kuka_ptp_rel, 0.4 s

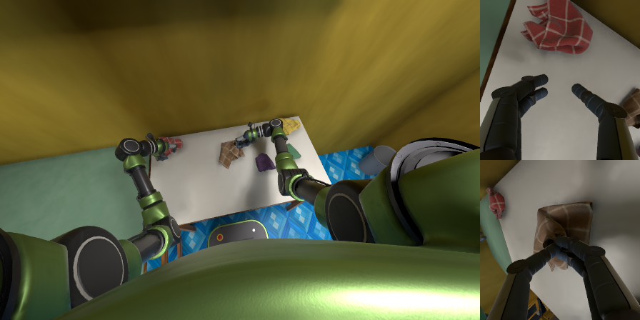R joints 9 22 59 79 -95 74, 596 -100 55, 8 65 -76, 4 -76 -64, 0, tips 0 -8 144, 12 2 146, -12 0 145. L joints 18 8 102 47 -90 97, 573 275 117, 29 -4 -96, 35 -93 14, 36, tips 0 27 146, 12 -26 146, -12 -26 147. Torso joints 647. Base. Head -11 63. Camera 96 -12 853, 44 -9 -89, -19 -98 0

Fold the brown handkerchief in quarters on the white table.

R: PTP_REL {A1 -0.08, A2 -0.85, A3 1.91, A4 -3.30, A5 0.28, A6 0.51}
L: GRIP(36.5)
